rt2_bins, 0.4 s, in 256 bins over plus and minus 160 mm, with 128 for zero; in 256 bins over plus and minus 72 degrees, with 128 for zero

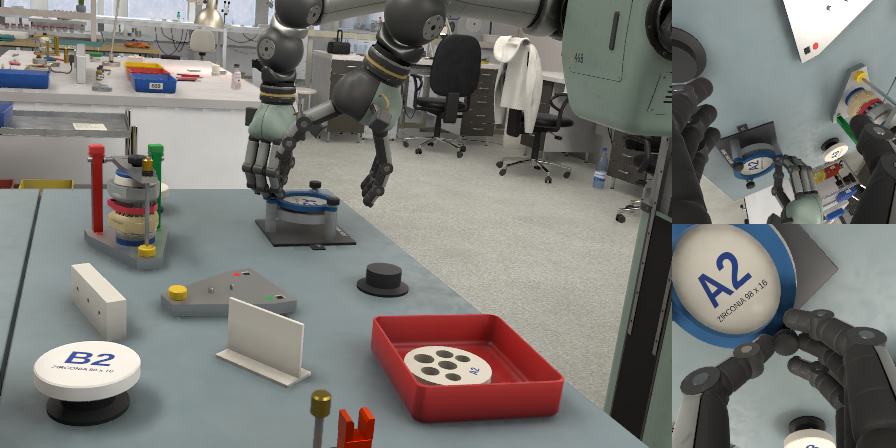R 662 -34 943, 0 0 -100, 55 83 0, 16, tips 0 -16 144, 23 9 144, 0 18 147, -23 9 144. L 602 232 1035, 37 -22 -91, 93 2 37, 112, tips 0 66 145, 23 -64 147, 0 -64 147, -23 -64 146. Base. Camera 737 1217 1241, -14 -95 -27, -99 13 8

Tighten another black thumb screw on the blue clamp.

0 128 128 128 129 128 40 252 128 126 130 128 128 129 128 128 129 128 128 129 128 128 128 128 128 128 28 128 128 128 128 128 128 128 128 128 128 128 128 128 128 128
